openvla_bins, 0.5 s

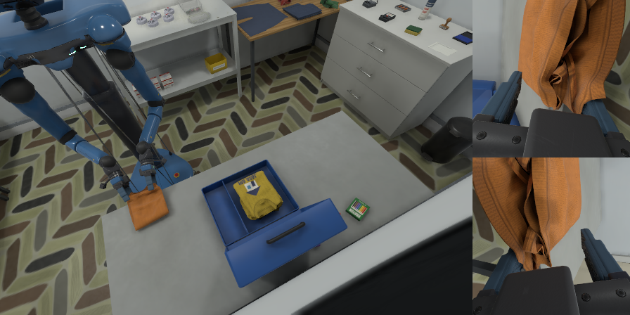R -557 214 1124, 54 84 -5, 12 -14 -98, 77. L -443 162 1147, 27 96 -10, -13 14 98, 76. Base. Camera 1823, -8 -55 -83

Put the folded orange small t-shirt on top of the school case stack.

129 130 129 128 128 128 37 128 130 130 128 128 128 45 128 128 128
